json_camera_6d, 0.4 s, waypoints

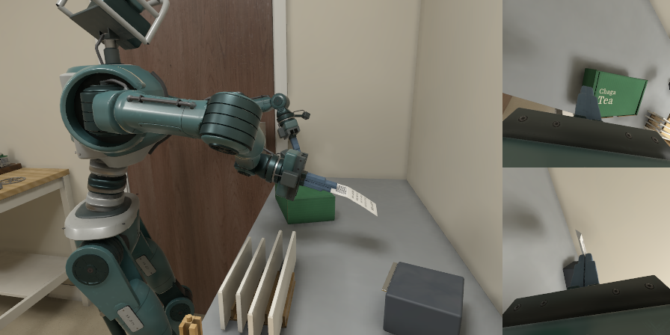R 187 45 778, 93 29 -22, 21 -92 -33, 0. L 177 -51 1245, 32 95 -7, 4 -9 -99, 0. Base. Camera 434, -4 -96 -26
{"right": {"position": [0.187, 0.045, 0.778], "rotation": [0.298, -0.257, 0.919, 0.214, -0.920, -0.327], "gripper": 0.000}, "left": {"position": [0.177, -0.051, 1.245], "rotation": [0.947, -0.313, 0.068, 0.041, -0.092, -0.995], "gripper": 0.000}, "base": [0.000, 0.000, 0.000]}

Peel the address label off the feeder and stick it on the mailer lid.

{"right": {"position": [0.162, 0.017, 0.878], "rotation": [0.149, -0.269, 0.952, 0.222, -0.929, -0.297], "gripper": 0.000}, "left": {"position": [0.177, -0.051, 1.245], "rotation": [0.947, -0.314, 0.068, 0.040, -0.093, -0.995], "gripper": 0.000}, "base": [0.000, 0.000, 0.000]}
